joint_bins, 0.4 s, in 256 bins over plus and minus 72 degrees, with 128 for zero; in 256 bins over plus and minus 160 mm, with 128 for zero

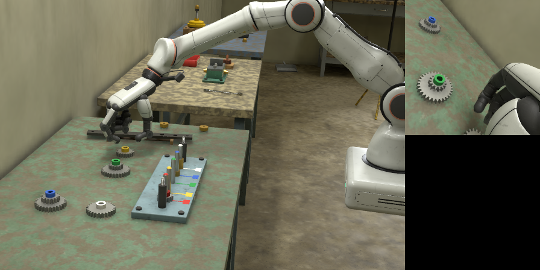R joints 4 47 70 31 51 -82, 812 83 48, -3 10 -99, 78 63 4, 26, tips 23 33 155, 23 100 156, 9 62 105, -14 57 94, -30 56 85. Torso joints 497. Base. Camera 272 1616 628, 19 -93 -32, -97 -22 5

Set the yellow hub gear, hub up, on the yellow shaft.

131 135 120 128 130 127 49 128 128 128 128 128 128 128 128 128 128 128 128 128 128 128 128 128 128 128
